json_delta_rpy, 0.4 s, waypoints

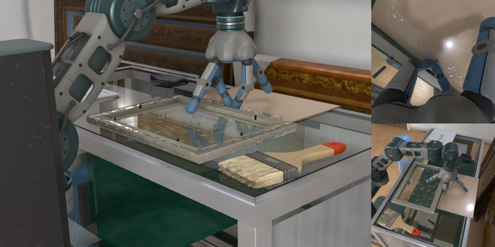R 14 -622 20, -1 0 -100, -100 -1 1, 0, tips 0 -7 157, 118 0 143, 0 8 157, -118 0 143. Camera -823 205 323, 74 -61 -28, -65 -76 -3

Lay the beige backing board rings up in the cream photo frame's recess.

{"arm": {"position": {"x": 0.1, "y": -1.9, "z": 10.9}, "rotation": {"roll": 0.2, "pitch": -0.1, "yaw": 0.0}, "thumb": {"thumb_x": 0.0, "thumb_y": 24.4, "thumb_z": -16.2}, "index": {"index_x": -11.4, "index_y": 0.0, "index_z": 8.2}, "middle": {"middle_x": 0.0, "middle_y": -35.1, "middle_z": -27.2}, "ring": {"ring_x": 11.4, "ring_y": 0.0, "ring_z": 8.2}}}
